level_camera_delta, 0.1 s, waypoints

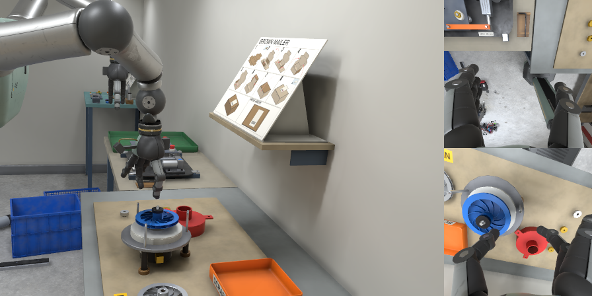R -167 390 1106, 1 100 0, -61 1 79, 66, tips 0 -42 145, 23 103 129, 0 41 147, -23 100 131. L -376 249 1629, 0 100 0, 24 0 -97, 126, tips 0 76 145, 23 -74 147, 0 -74 147, -23 -74 147. Base. Camera 572, 2 23 97, 100 -8 0

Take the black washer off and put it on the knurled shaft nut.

R528486444501552500501t500500500i500500500m500501500r500502498 L500500500500500500500 B500500500
